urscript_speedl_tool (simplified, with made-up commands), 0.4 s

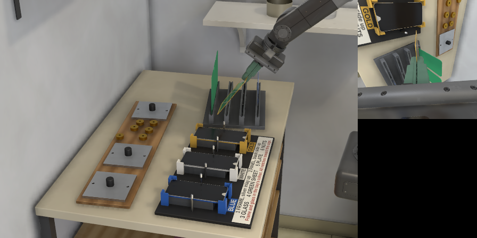R 189 731 1651, -52 83 22, -81 -56 17, 0. Base. Camera 948, -1 47 88, 100 2 0

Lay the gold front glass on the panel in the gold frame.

speedl(in_tool([0.117, -0.009, 0.052, -0.61, 0.11, 0.11]), a=5)
rq_move(255)
set_base([0.000, 0.000, 0.000])
